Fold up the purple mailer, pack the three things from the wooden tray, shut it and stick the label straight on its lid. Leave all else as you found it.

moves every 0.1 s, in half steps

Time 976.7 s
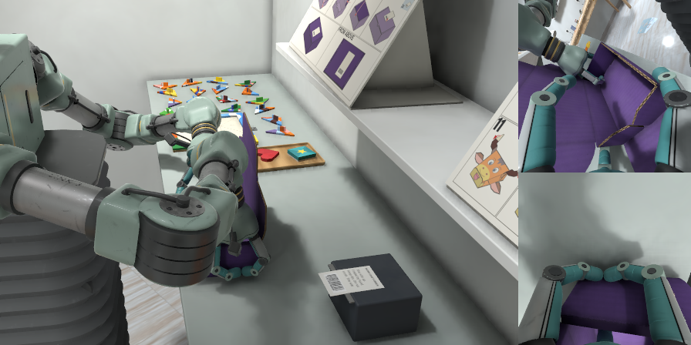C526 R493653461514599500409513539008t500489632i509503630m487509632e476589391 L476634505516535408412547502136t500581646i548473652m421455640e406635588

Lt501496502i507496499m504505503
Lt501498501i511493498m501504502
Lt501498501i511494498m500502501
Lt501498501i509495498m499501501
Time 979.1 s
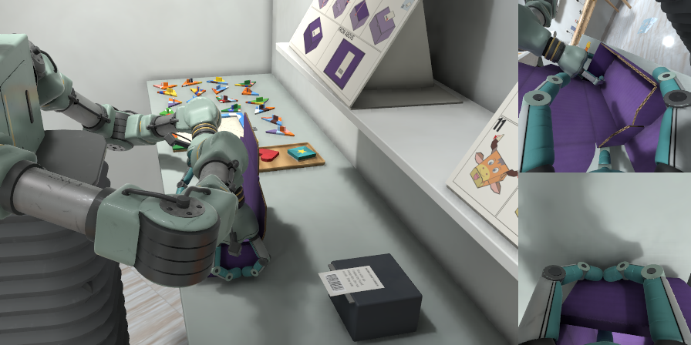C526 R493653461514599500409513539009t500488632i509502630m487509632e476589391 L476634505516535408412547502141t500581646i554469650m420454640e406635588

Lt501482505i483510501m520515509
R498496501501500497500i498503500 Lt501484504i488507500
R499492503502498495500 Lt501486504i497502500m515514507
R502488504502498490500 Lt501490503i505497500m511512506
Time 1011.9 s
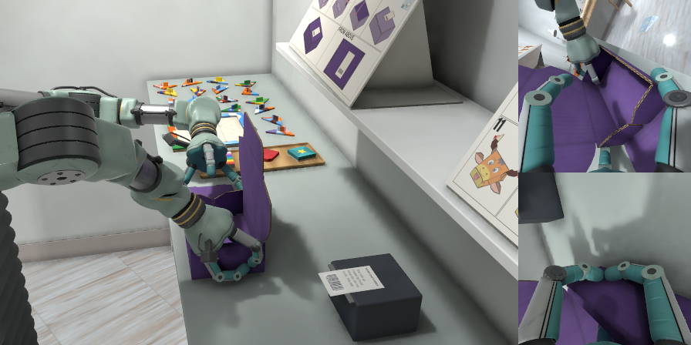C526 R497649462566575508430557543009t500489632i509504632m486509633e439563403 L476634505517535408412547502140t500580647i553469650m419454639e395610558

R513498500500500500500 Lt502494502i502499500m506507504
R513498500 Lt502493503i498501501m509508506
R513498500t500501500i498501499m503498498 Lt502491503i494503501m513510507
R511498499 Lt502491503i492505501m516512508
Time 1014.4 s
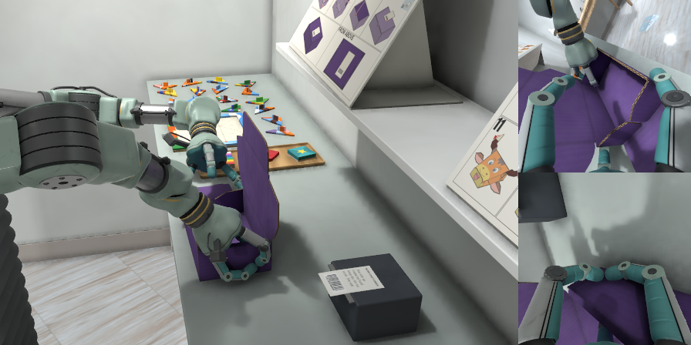C526 R501649462566575508430557542009t500490632i510504632m486510633e440565404 L476634505517535408412548502135t500579648i549471651m421454640e395610558

R504498500 L494496496500512500500
R504498500 L494496496500512500500
R504496500 L493494495500512500500
R504496500 L495494494500512500500t501495501m515511507
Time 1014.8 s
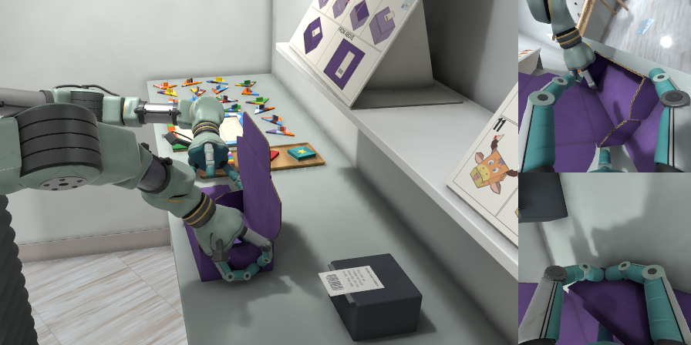C526 R502649462566575509429557542009t500490632i510504632m486510633e440565403 L475634506513535407412548506135t500578648i550472651m420455640e397608557

Rt500499500 L494496492500512500500
Rt500499500m502497499 Li499500500m516510508
Rt500501500 L493496490498508501500
R498498501t500501500 Lt500496501i501500500m515509507
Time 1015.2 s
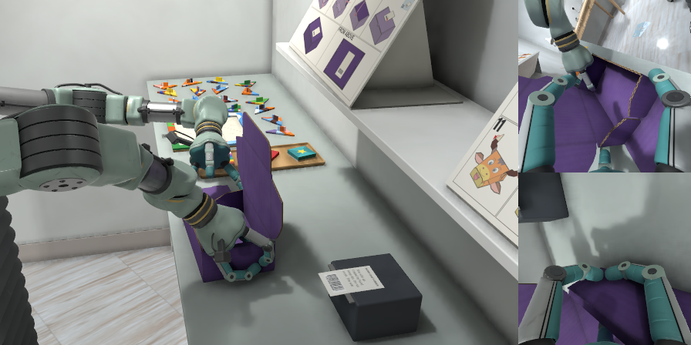C526 R502649462566575509429557542010t500489632i510504632m486510633e440565403 L475634506510536407413548509134t500577648i549472651m421455640e399607555

L493496490498506501500t500497501i502499500m514508507
Lt500498501i503498500m512507506
Li503498499
hold
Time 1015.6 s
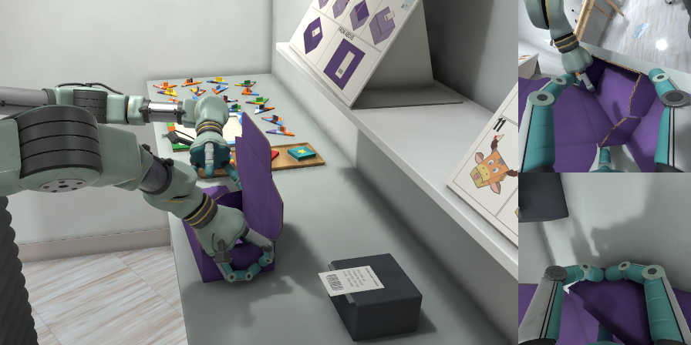C526 R502649462565575509429557542009t500490632i510504632m486510633e440565403 L475634506509536407413548510136t500577648i552470651m421455641e399607555

Lt500497501i499500500m513507506
Li499501500
Li499500500
Lt500498500m511506505
L499496489498500501500t500499500m504503502
L503496489498498501500t500501500i501500500m499500500
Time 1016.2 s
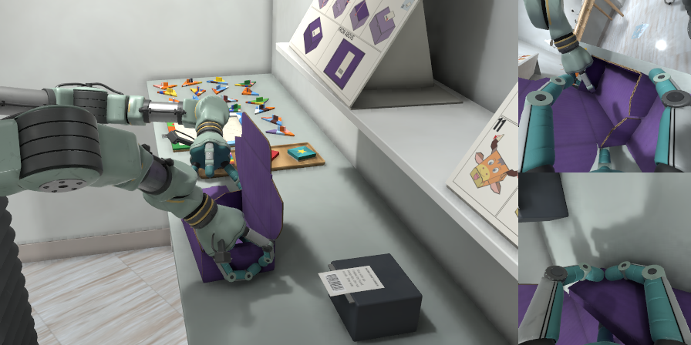C526 R502649462565575509429557542009t500490632i510504632m486510633e440565403 L475634506509536407413547510136t500578648i551470650m421455641e400606554

L508496489498496501500t500502501i502499501m498499499
L512496492498494501500t500502501i503498501m498499499
L514498493499492498500t500499501
L514498493499492498500
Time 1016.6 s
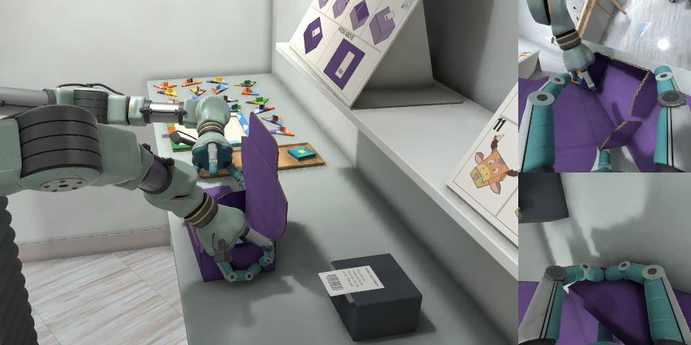C526 R502649462565575509429557542009t500490632i510504632m486510633e440565403 L477634505511535407412547508142t500585646i554468651m418452639e400607554

L514498493499492498500t500495502m501501500
L514498493498492501500t500493502
L516498492498490501500t500491503
Rm501498499 L516496492499490498500t500490504m502502501
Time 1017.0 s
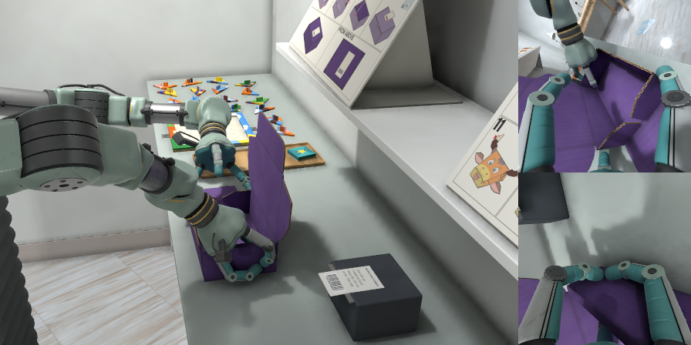C526 R503650462566575508430557542009t500489633i510504632m486509633e440565404 L480634505514535407412546504142t500586645i554468651m418452638e401607553

L516496492499490498500t500489504
L514496493499490498500t500489504m502503501
L512496494t500489504m502503502
Lt500489504
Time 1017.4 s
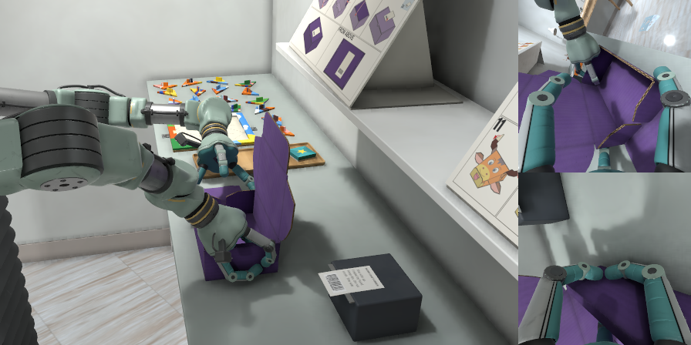C526 R503649462566575507430557543010t500488633i511503632m486508633e440565404 L482634505517535408411546501142t500584646i554468651m418452638e401607552

Lt500488504m502504502
Lm502504502
Lt500487505
Lm502505503
hold
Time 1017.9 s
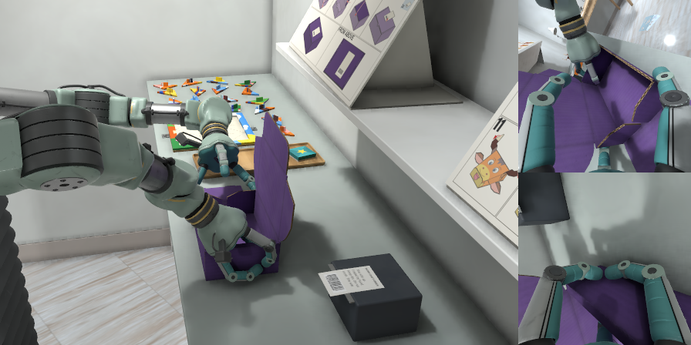C526 R503649462566575507430557543010t500488634i511503632m486508633e440565404 L482634505517535408411546501142t500582647i554468651m418452638e401607552

Lt500487505
Lm503506503
Lt500490503i511494496m503504502
Lt500488503i501500499m510507506
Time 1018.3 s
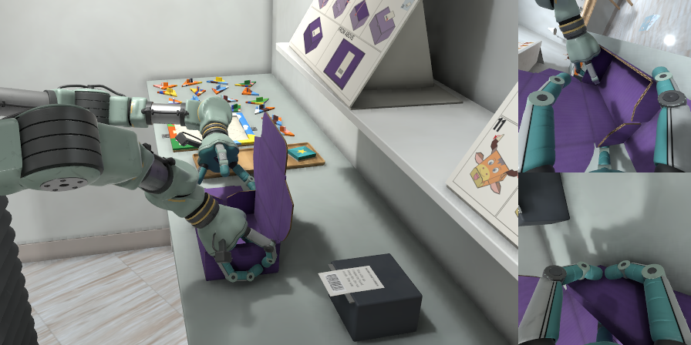C526 R503649462566575507430557543010t500488634i511503632m486508633e440565404 L482634505517535408411546502142t500582647i556467651m418452638e401607552

Lt500482504i489507501m519511509
Lt500478505i479512502m523514510
Li483510501m519513508
Lt500483504i492505500m515514507
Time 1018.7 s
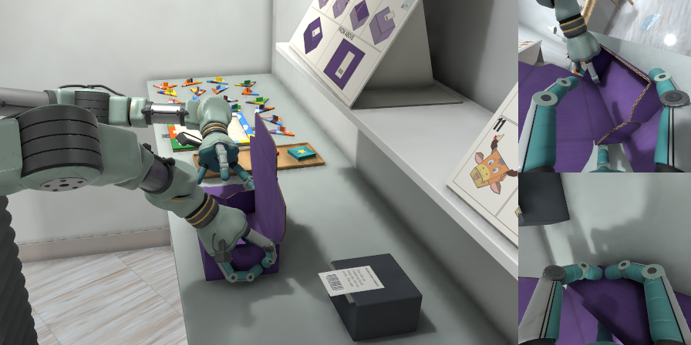C526 R503649462566575507430557543011t500487634i511503632m486508633e440565404 L482634505517535408411546501128t500578648i542475651m425452641e401607552

Lt500486504i501500500m511514506
Lt500489503i507496500m507512505
Lt500492502i513492499m501509502
Lt500493502i514492498m499507501
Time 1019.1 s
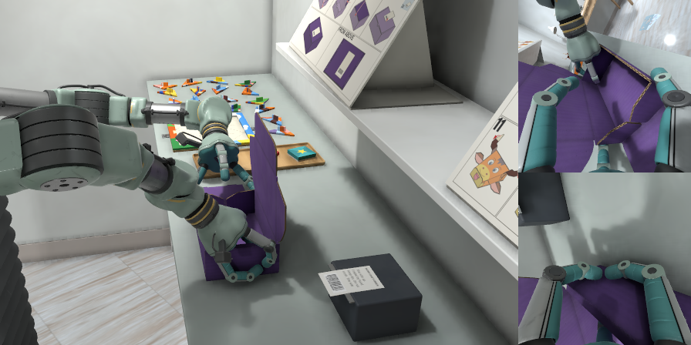C526 R503649462566575507430557543011t500487634i511503633m486508633e440565404 L482634505517535408411546501133t500580647i546473651m423453641e401607552

Lt501494502i511493498m498505500
Lt501493503i507496499
Lt501492503i503499500m502504502
L501498493t501487504i497502501m506505504
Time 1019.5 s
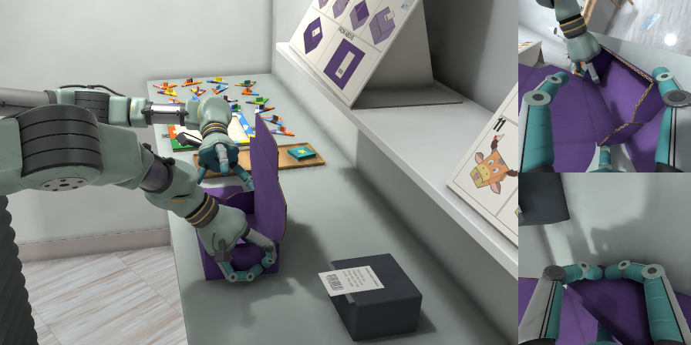C526 R503649462566575507430557543011t500488634i511503632m486508633e440565404 L482634505517535408412547501142t500582647i558467650m420455639e401607552

Lt501481505i488507502m513508507
Ri499502500m501500500 Lt501478505i482510501m518512508
Rt500501499i499501500 Lt501479505
Rt500499500i501500500m499500500 Lt501483505i493504500m513513507
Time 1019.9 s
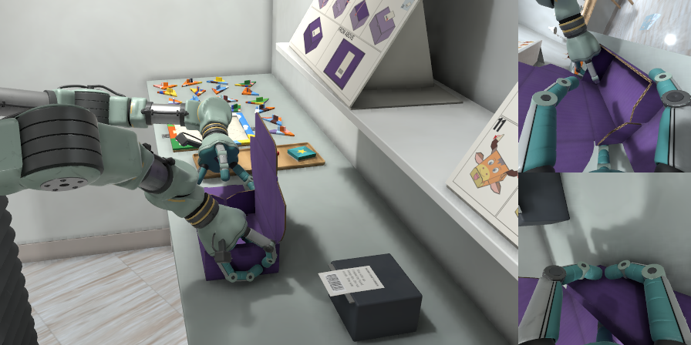C526 R503649462566575507430557543011t500487634i511503633m486508633e440565404 L482634505518535408411546501128t500577648i542476651m423453640e401607552

Rt500498500i502501500m498501500 Lt501486504i503498500m509512505
Rt500497500i503503500m497502500 Lt501490503i510494500m503510504
Rt500497499i503504500m496502500 Lt501493502i514492499m499507502
Rt500495499i504506500m496503500 Lt501493502i512493498m499506501
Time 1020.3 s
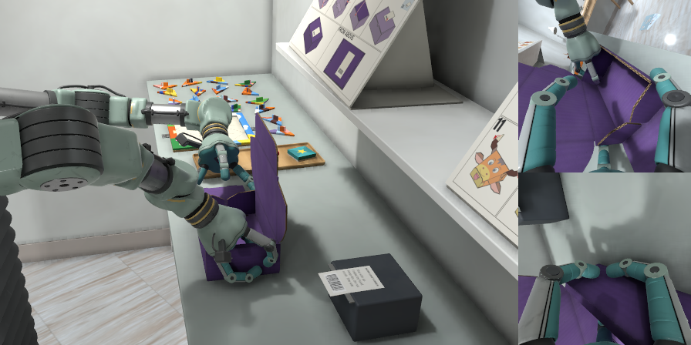C526 R503649462566575508430557542019t500483635i515504633m483509633e440565404 L482634505517535408412547501136t500579647i549472651m421453640e401607552

Rt500496498i504506500 Lt501493502i509495498
Rt500497498i503507500 Lt501493503m502505502
Rt500500498i501506499m499501499 Lt501492503i501499500m503505503
Rm500500499 Lt501489503i496502501m506507504
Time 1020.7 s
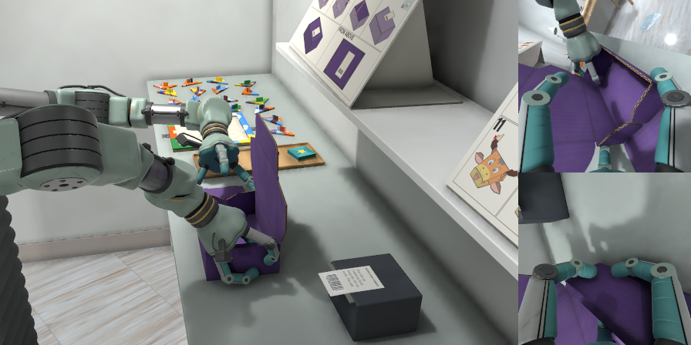C526 R503649462566575508429557542027t500479632i519509632m479512633e440565404 L482634505517535408412547501142t500580647i557467649m420454639e401607552

Rt500504499i496500498m504498498 Lt501483505i488507502m513510507
Rt500506498i492497497m508496496 Lt501482504i486508501m515512507
Rt500508496i488495494m512493493 Lt501483504
Rt500508496i487495493m511494494 Lt501485503i496503500m512513506
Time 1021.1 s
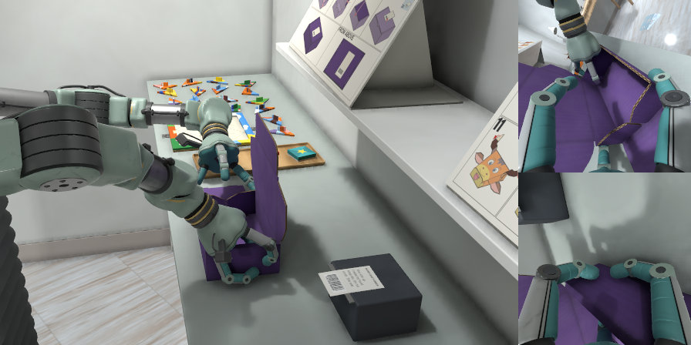C526 R503650462566575508430557542019t500483631i516507631m484509630e440565404 L482634505517535408412547501130t500577648i544474651m422453640e401607552

Rt500506497i491497495m506497497 Lt501488503i502499500m508512505
Rt500503499i495500498m500500501 Lt501491503i507496500m504510504
R494496505500500500500t500502500i497501500m499501502 Lt501493503i510494500m502508503
Rt500501500i498502501m498501503 Lt501494502i511494499m501505502
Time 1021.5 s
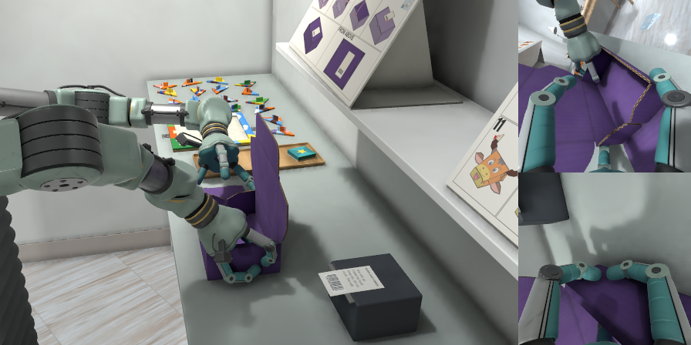C526 R503650462566575507430557543013t500486631i513505630m487508630e440565404 L482634505518535408412547501137t500579647i549471651m420453639e401607552

Rt500501500i499502501m498501502 Lt501493503i507496499
Rm498500502 Lt501488504i499501500m507507505
Rt500500501i499502501 Lt501484504i491505501m512510507
Lt501481504i487507501m515512508
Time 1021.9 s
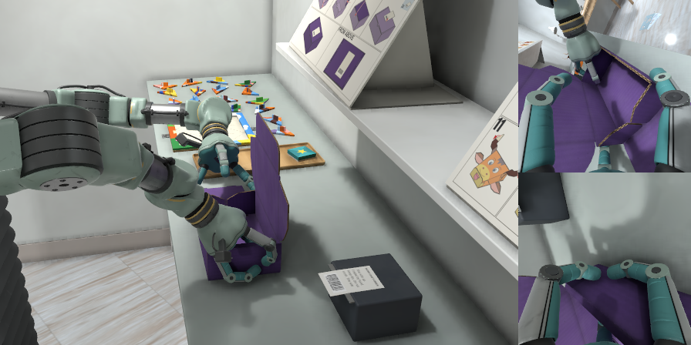C526 R503649462565575508430557542015t500485632i514505631m484508632e440565404 L482634505518535408412547501138t500578648i552470651m420453639e401607552

Ri500503501m499500500 Lt501481504i488507500m517513508
Lt501485503i494504500m515513507
Rm500501500 Lt501488503i501500500m511512506
Rt500500499 Lt501492503i508495500m506510505
